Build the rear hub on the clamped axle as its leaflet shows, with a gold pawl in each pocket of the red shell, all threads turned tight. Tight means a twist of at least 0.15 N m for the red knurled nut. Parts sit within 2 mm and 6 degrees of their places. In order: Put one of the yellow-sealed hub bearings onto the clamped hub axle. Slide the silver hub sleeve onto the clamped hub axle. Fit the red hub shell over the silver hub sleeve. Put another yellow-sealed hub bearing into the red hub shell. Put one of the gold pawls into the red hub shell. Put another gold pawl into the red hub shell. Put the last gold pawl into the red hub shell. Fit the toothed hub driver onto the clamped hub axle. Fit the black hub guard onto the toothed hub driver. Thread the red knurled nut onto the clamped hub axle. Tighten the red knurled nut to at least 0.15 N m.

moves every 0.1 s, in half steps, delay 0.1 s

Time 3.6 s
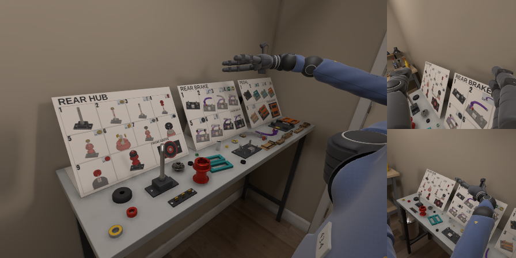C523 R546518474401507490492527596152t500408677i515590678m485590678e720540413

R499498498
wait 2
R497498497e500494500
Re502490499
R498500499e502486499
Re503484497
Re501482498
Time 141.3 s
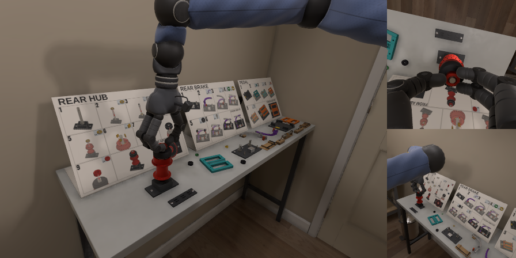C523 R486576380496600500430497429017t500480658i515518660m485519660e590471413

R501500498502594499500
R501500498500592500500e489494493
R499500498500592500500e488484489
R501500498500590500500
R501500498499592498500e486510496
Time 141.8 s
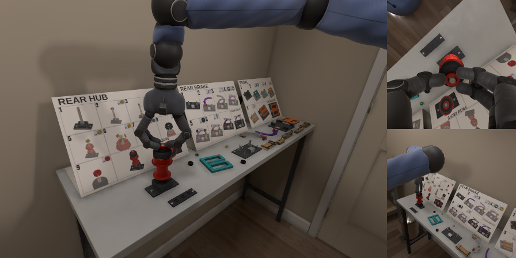C523 R486576379497600503400497507017t500479658i515518659m485519660e588471412

R501500498499596498500i500493496m500491496
R501500498500586500500
R502500499500552500500
hold
hold
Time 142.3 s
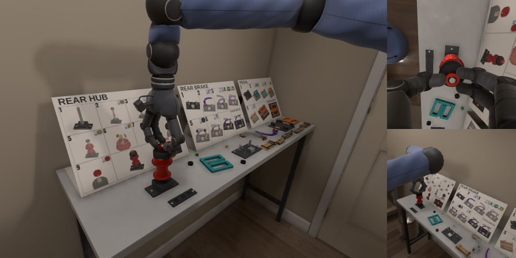C523 R485576379500600503431497572017t500479658i515518659m485519660e586474412

Ri500494497m500492497e497494497
Rt500503499i500497499m500496499e498484494
R504500499500496500500t500499500i500501500m500501500
R504500499500488500500t500498500i500502500m500502500
R504500499500456500500t500497500i500503500m500503500
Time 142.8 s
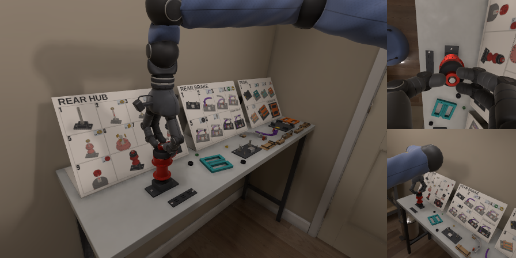C523 R485576379500600503431498572017t500479658i515518660m485519660e586471411

R502498499500422500500t500496500i500504500m500505500e507494502
R501496498501404502500t500496500i500504500
R501496498501400502500t500498500i500504500e508484500
R503496497500400500500
R502496499500402500500
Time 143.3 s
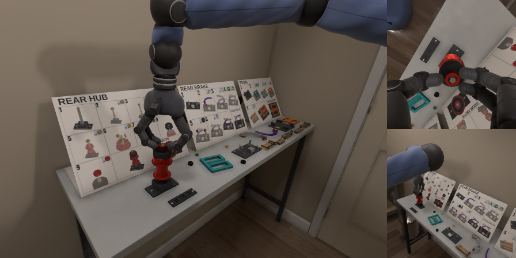C523 R486576379498600503401497515027t500474658i515523659m485524660e588468411

R500496500500402500500e506488498
R500496500500402500500
R501496498501402502500e503486497
R501498498501402502500
R501496498500400500500e498484494
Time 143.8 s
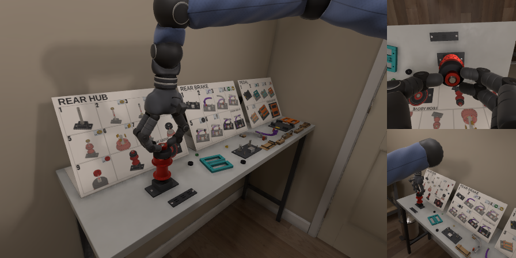C523 R486576380497600500426498432028t500474658i515524660m485525660e590464411

R499498498500400500500
R498496499500402500500e492482488
R499496498500402500500
R499494498500402500500e489478484
R499496498501402502500
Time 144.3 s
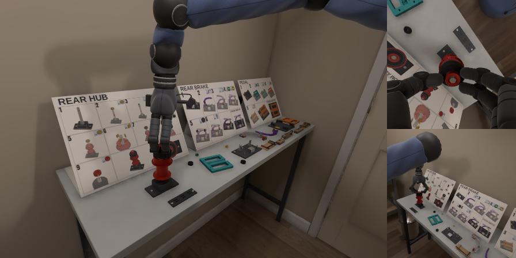C523 R485576380499600497508497400028t500474658i515524660m485525660e589459408

R501496496501402502500e487476483
R501498496500400500500
R499496496500400500500
R499496496501398502500e482474476
R501496496501398502500
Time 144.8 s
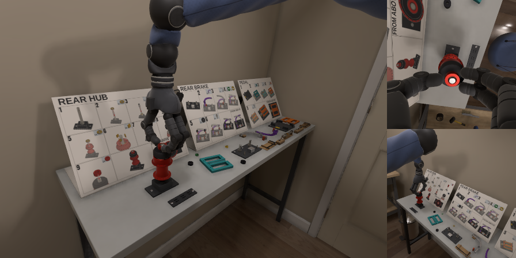C523 R485576380501600497583497445028t500474658i515524660m485525660e586452403

R501496496500398500500
R501496496500398500500e481472470
R499498496501396502500
R501496496501396502500
R503496495500396500500e482468468
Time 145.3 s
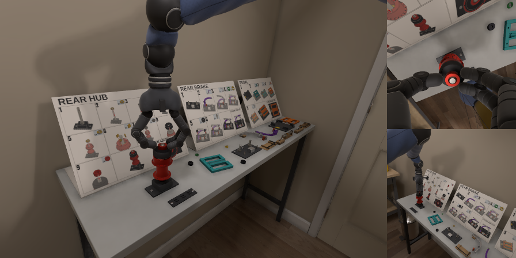C523 R485576380503600499594497535028t500474658i515524660m485525660e582443396

R503496495500394500500
R503496495501396502500
R501496496501398502500t500502501m500499500
R501496498501402502500t500503500e495492489
R503498497500402500500t500506498i500497499m500496498e498504501
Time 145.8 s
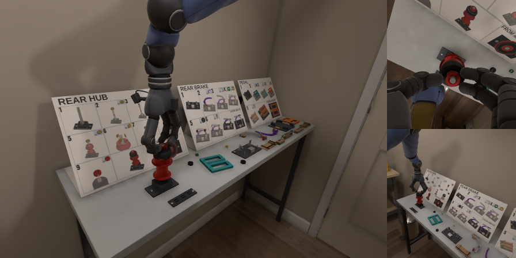C523 R485576379503600502526497596028t500474658i515524660m485525660e580433388

R503498497500416500500t500505500i500496500m500495500e502508508
R501496498500452500500e502514512
R501496498t500497501i500496501m500496501e501520516
Ri500496501m500501500e501524518
R501498498500518500500t500501499i500499500m500498499e502536527
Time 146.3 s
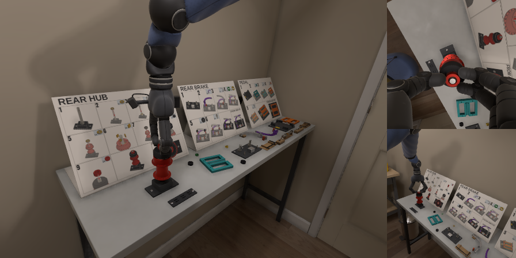C523 R485576379502600503470497595020t500478659i515521660m485520660e581434389

R501498498500556500500t500508496i500496497m500494497
R499498498500588500500t500511495i500494496m500491496
R499498498500602500500t500510495i500493496m500491496
R499498498500604500500t500511495i500492497m500490496
R499498498500604500500t500512494i500492496m500489495
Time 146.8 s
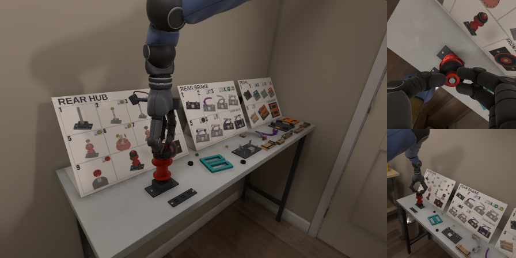C523 R485576379503600502524498597017t500479658i515518659m485519660e582443396

R501498498499604498500
R501498498499604498500t500511495m500490495e500538521
R501498498500604500500t500510495i500493496
R501498498502602499500t500509495m500491495
R502498499500602500500i500493497m500491496e506534519
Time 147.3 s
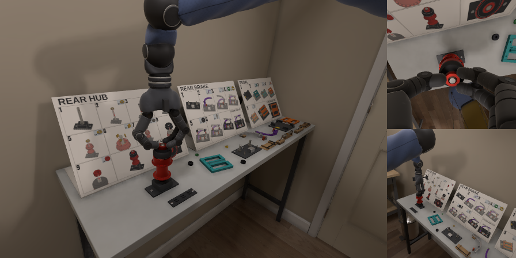C523 R485576380503600499593497537017t500480658i515518659m485519660e584452402

R502498499500604500500t500508496i500494497
R504498499500602500500
R503498497500600500500
R503498497500598500500e507530517
R503498497500598500500
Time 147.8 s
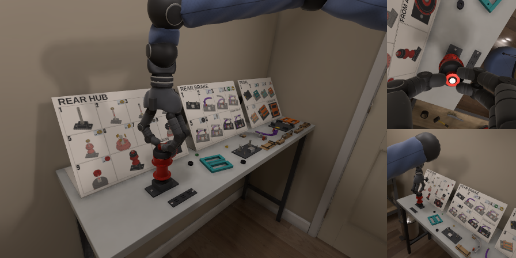C523 R485576380501600497585497448017t500480658i515518659m485519660e587460408

R503498497500600500500
R503498497500600500500e506528513
R503498497499598498500
R503498497499598498500
R501498498500600500500e502520508
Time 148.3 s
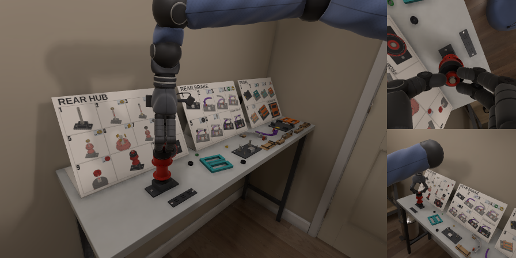C523 R485576380498600497512497401017t500480658i515518659m485519660e589466411

R501498498502600499500
R501498496502600499500
R501500496500598500500
R501498498500598500500e497516503
R501498498499598498500
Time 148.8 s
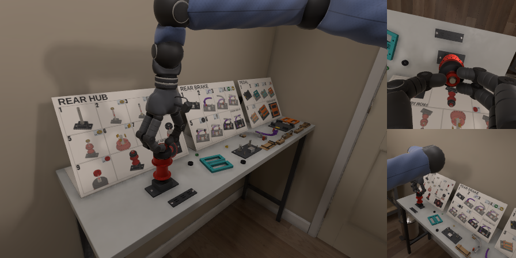C523 R486576380496600500429497429017t500480658i515518659m485520660e590472413

R501500496499596498500
R501500496500592500500e490498495
R499498498500590500500e488482489
R499498498502590499500
R499498498499594498500e486512496
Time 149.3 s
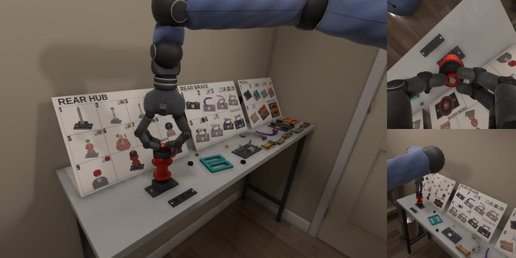C523 R486576379497600502400497507017t500480658i515518659m485519660e588471412

R499500498499596498500
R501500498500586500500
R502498499500552500500e494510500
hold
hold
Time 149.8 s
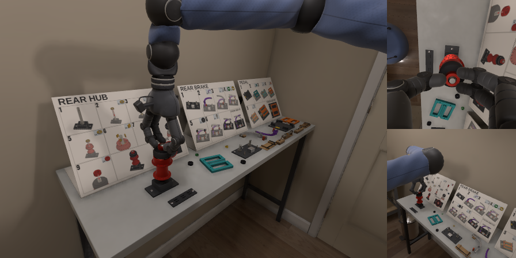C523 R485576379500600503431497572017t500479658i515518659m485519660e586474412

hold
Rt500505498i500496499m500494497e499496498
R502498499500498500500t500501500i500499500m500499500
R502498499500496500500t500499500i500501500m500501500e499492496
R502500499500490500500t500498500i500503500m500503500
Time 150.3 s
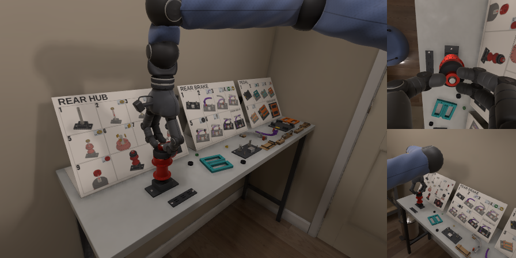C523 R485576379500600503432497573018t500479658i515518660m485519660e586472411

R504500499500458500500t500497500i500504500m500504500
R504498499500422500500t500496500i500505500m500505500e504492501
R501496498500402500500m500503500
R501494498501400502500m500502500e508484500
R501496498501400502500
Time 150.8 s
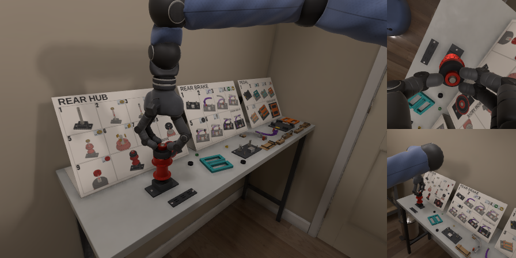C523 R486576379499600503403498525027t500474658i515523659m485524660e587469411

R502496499500402500500i500501500
R501496498500402500500e504490499
R502496499500402500500
R502496499500402500500e503486497
R500496500500402500500
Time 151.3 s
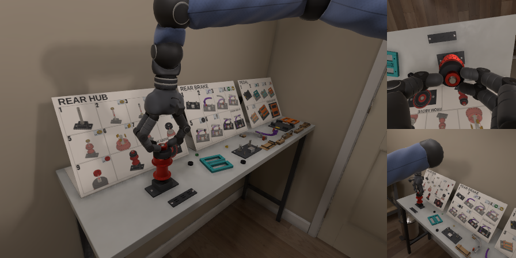C523 R486576380497600501420498439029t500474658i515524660m485525660e589465411

R499496498501400502500e498482492
R499496498501400502500
R501496498500402500500
R499496496500402500500e490482486
R499496496500402500500
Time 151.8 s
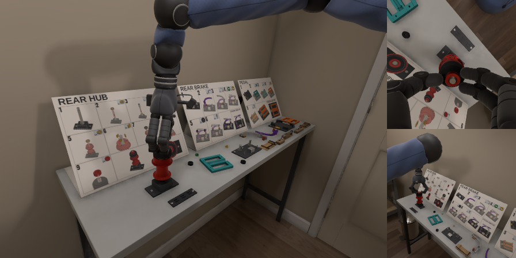C523 R486576380498600498498498400029t500474658i515524660m485525660e589460409

R499496496500402500500e487478483
R499496498500402500500
R499496498501400502500e486476481
R501498496501400502500
R501496496500398500500e482472476
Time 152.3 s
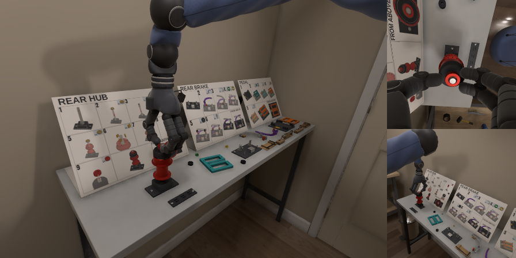C523 R485576380501600497578497437029t500474658i515524660m485525660e587453404

R501496496500398500500
R499494496500398500500
R501496496501396502500e481470470
R501498496501396502500
R501496496501396502500
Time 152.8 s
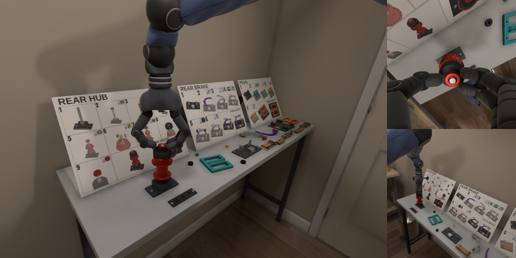C523 R485576380503600498597497526029t500474658i515524660m485525660e583444398

R501496496500396500500e482470468
R501496496500394500500
R503496495500396500500
R503496495501398502500t500501501m500499500
R503496497501400502500t500502500e497490490
